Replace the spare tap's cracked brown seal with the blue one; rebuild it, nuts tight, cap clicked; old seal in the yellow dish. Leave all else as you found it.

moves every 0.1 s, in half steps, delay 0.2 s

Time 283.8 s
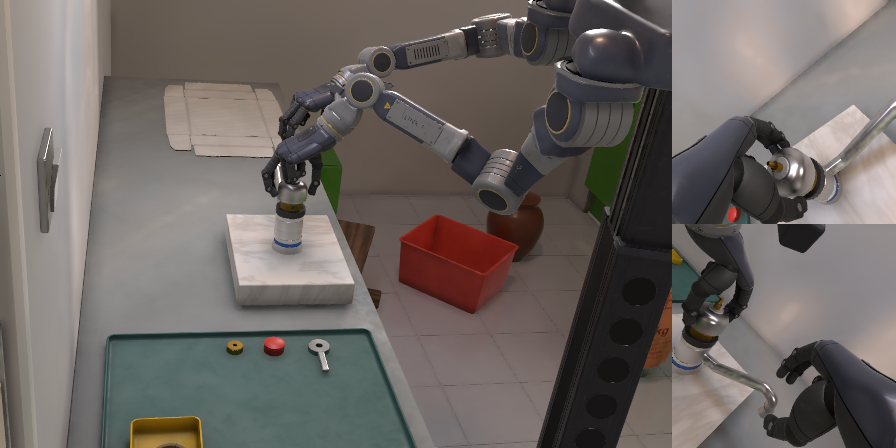C528 R500674661471594482420466450046t515516624i524577626m506578626r490540567l478540559e602622720 L499681617500600500598500520060t516491624i524415625m506416625r490457556l478458551e594656596

Lr501502504l501501504
hold
Lr500500502l500500502
L501486497r499500502l500500501
L501466497
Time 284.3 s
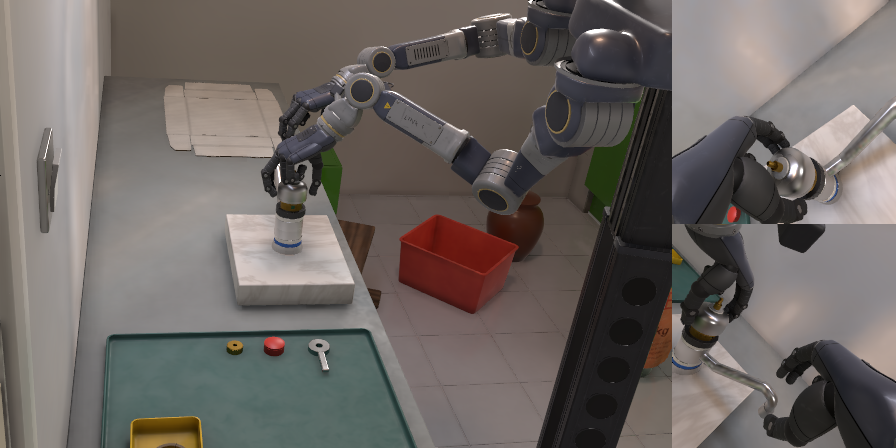C528 R500674661471594482420466450046t515516624i524577626m506578626r490540567l478540559e602622720 L499681617500600500598500520062t515492624i524415625m506415625r491460564l479461559e594656596

L503442497r500499501
L505426496
L508432482
L514454462e499488509
L525480434e512510493
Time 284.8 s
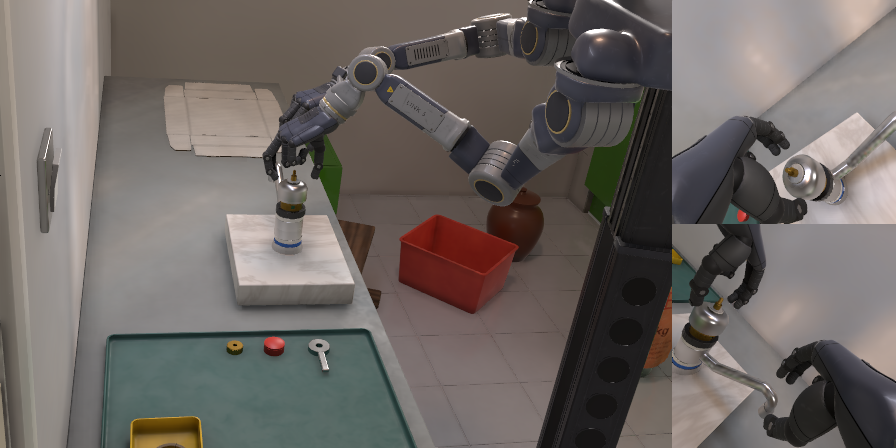C528 R500674661471594482420466450046t515516624i524577626m506578626r490540567l478540559e602622720 L499670617500600500598500520062t515492624i524415625m506415625r490460566l478461559e592652599

L534498408t500498500i500501500m500502500e518530475
L537524396t500490500i500510500m500505500e524546458
L536552399500498500500e533556443
L533574406t500496500i500505500m500505500
L530588416t500497500i500502500m500505500
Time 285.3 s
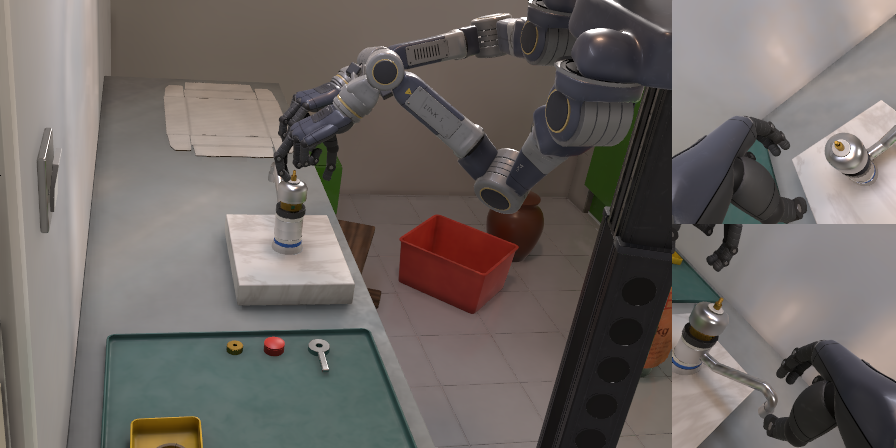C528 R500674661471594482420466450046t515516624i524577626m506578626r490540567l478540559e602622720 L505666598500600500598500520056t515489625i524418626m506417625r490460566l479461559e596657595

L529594419t500501500m500501500
L529594419t500495499i500504499m500502499
L527580428t500499500i500501500m500501500
L523562441t501492499i500504500m500505500r500500499l500500499
L518550449t500501500i500499500m500501500r500500501l501500500
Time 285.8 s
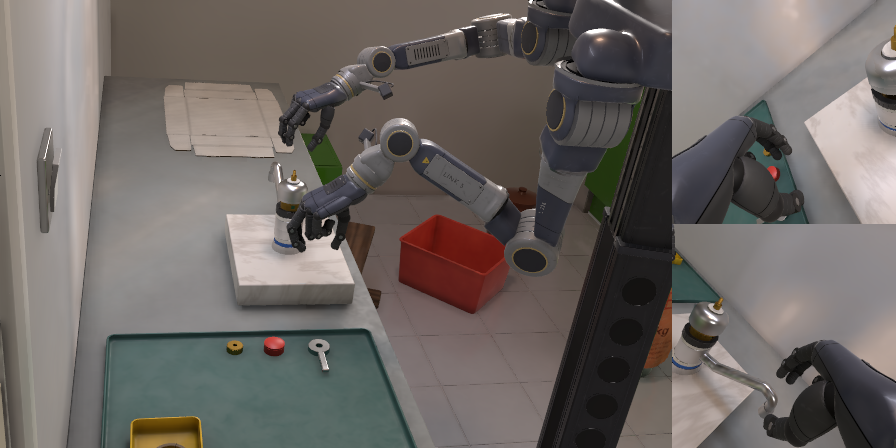C528 R500674661471594482420466450046t515516624i524577626m506578626r490540567l478540559e602622720 L514691573500600500598500521042t515481624i524426625m506423625r490460566l479461559e610676560

L515548448i500498500r500500501
L521550435m500499500l500500501e499478340
L528548426e511464359
L527534435e519466404
L519518457e515476446
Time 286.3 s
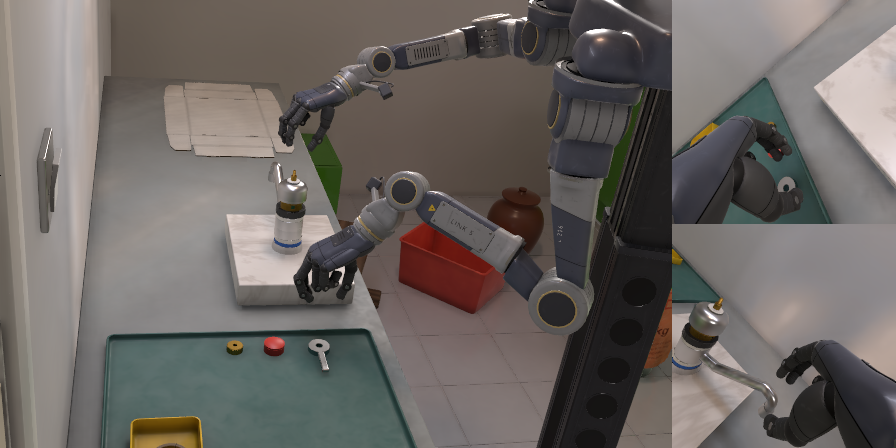C528 R500674661471594482420466450046t515516624i524577626m506578626r490540567l478540559e602622720 L519706558500600500598500521042t515481624i524425625m506424625r490460566l479461560e612673520

L511506478
L504502494
hold
hold
hold
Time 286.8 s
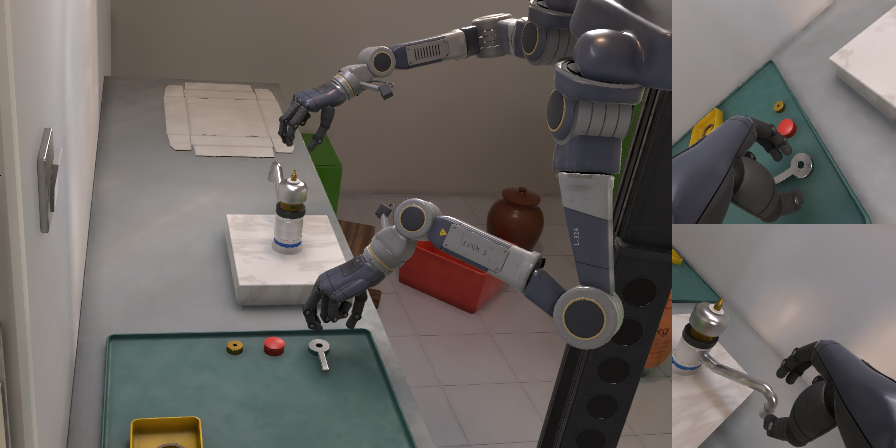C528 R500674660471594482420466450046t515516624i524577626m506578626r490540567l478540559e602622720 L522709550500600500598500521042t515482624i524425625m506425625r490460566l478461560e614669512

L501500497
L490510497500502500500
L481524497500506500500
L479536496500506500500
L482542494500506500500t500496500i500504500m500503500
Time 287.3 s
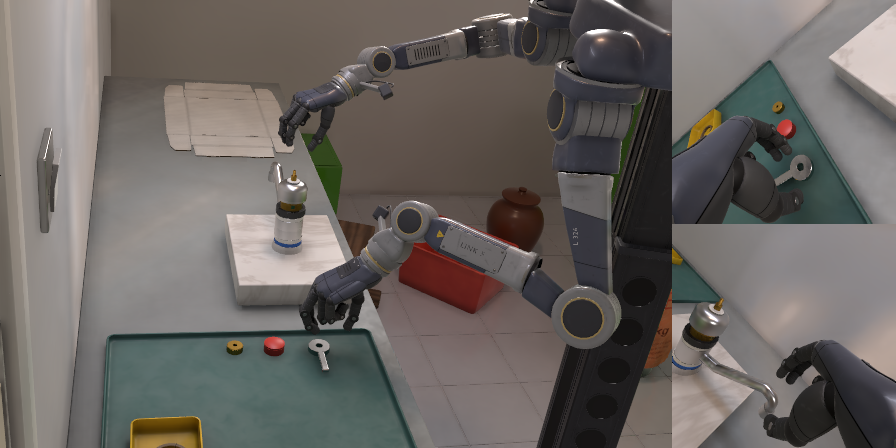C528 R500674660471594482420466450046t515516624i524577626m506578626r490540567l478540559e602622720 L521711550500600500598500520042t515482624i524425625m506425625r490460566l478461560e614670513

L492538497t500489500i500511500m500511500e496500500
L499528498t500496500i500502500m500501500r500500499l500500499e497498497
L502514499t500499500i500502500m500501500
Lt501499500i500502500m500501500
Lt501492499i499507499m500506499r500500499
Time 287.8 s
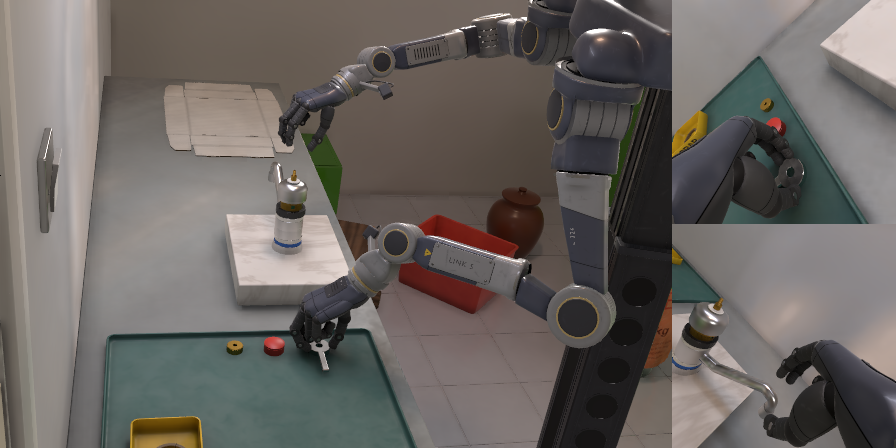C528 R500674660471594482420466450046t515516624i524577626m506578626r490540567l478540559e602622720 L518720549500600500599500516033t514477624i524429626m506429625r490460566l478461559e612670514

Lt501490498i499507499m500506499r500500497l501500497
Lt502489498
Li499507499r500500497
Lt501489498r500500497l501499498
Lt501488497i499507498l501499498
